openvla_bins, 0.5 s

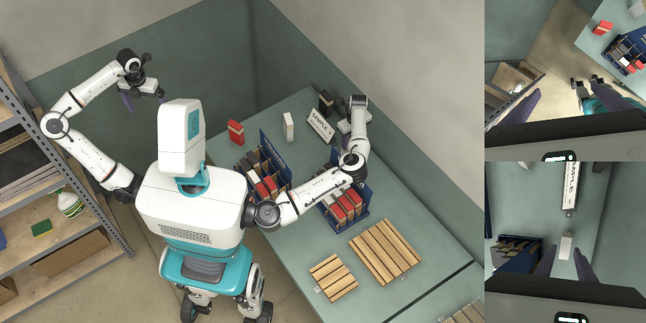R 437 -72 1891, 8 53 84, 87 -44 19, 44. L -337 -181 1691, 8 53 84, 96 17 -20, 128. Base. Camera 1716, -8 -53 -84

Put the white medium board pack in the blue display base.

130 139 145 128 128 128 88 128 128 128 128 128 128 255 128 128 128
